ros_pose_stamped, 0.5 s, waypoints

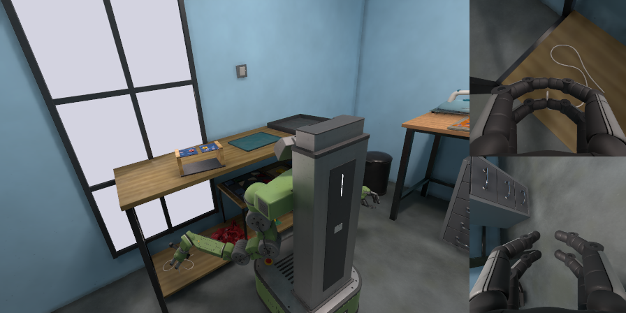R 53 -691 332, -52 -46 -72, 8 81 -58, 22, tips 18 -19 147, 18 19 146, -18 19 146, -18 -19 146. L 485 573 215, 40 36 -84, 66 -75 -1, 0, tips 18 5 132, 18 -5 132, -18 -7 132, -18 5 132. Base. Camera -618 643 1290, 83 -42 -38, -49 -87 -11
right_pose: {position: {x: 0.0535, y: -0.6907, z: 0.3321}, orientation: {x: -0.121, y: -0.919, z: 0.285, w: 0.245}}
right_gripper: {position: 0.0222}
right_thumb: {thumb_x: 0.0184, thumb_y: -0.0191, thumb_z: 0.1469}
right_index: {index_x: 0.0184, index_y: 0.0190, index_z: 0.1465}
right_middle: {middle_x: -0.0184, middle_y: 0.0190, middle_z: 0.1465}
right_ring: {ring_x: -0.0184, ring_y: -0.0190, ring_z: 0.1465}
left_pose: {position: {x: 0.4850, y: 0.5733, z: 0.2146}, orientation: {x: -0.897, y: -0.340, z: -0.262, w: 0.103}}
left_gripper: {position: 0.0000}
left_thumb: {thumb_x: 0.0184, thumb_y: 0.0051, thumb_z: 0.1317}
left_index: {index_x: 0.0184, index_y: -0.0054, index_z: 0.1320}
left_middle: {middle_x: -0.0184, middle_y: -0.0067, middle_z: 0.1318}
left_ring: {ring_x: -0.0184, ring_y: 0.0055, ring_z: 0.1319}
base: {forward: 0.0000, left: 0.0000, turn_left: 0.000}

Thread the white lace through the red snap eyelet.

right_pose: {position: {x: 0.0536, y: -0.6906, z: 0.3321}, orientation: {x: -0.121, y: -0.919, z: 0.285, w: 0.245}}
right_gripper: {position: 0.0224}
right_thumb: {thumb_x: 0.0184, thumb_y: -0.0189, thumb_z: 0.1471}
right_index: {index_x: 0.0184, index_y: 0.0193, index_z: 0.1465}
right_middle: {middle_x: -0.0184, middle_y: 0.0193, middle_z: 0.1465}
right_ring: {ring_x: -0.0184, ring_y: -0.0194, ring_z: 0.1466}
left_pose: {position: {x: 0.4472, y: 0.5578, z: 0.2285}, orientation: {x: -0.955, y: -0.173, z: -0.238, w: 0.043}}
left_thumb: {thumb_x: 0.0184, thumb_y: -0.0038, thumb_z: 0.1258}
left_index: {index_x: 0.0184, index_y: 0.0079, index_z: 0.1233}
left_middle: {middle_x: -0.0184, middle_y: 0.0061, middle_z: 0.1238}
left_ring: {ring_x: -0.0184, ring_y: -0.0073, ring_z: 0.1238}
base: {forward: 0.0001, left: 0.0001, turn_left: 0.000}
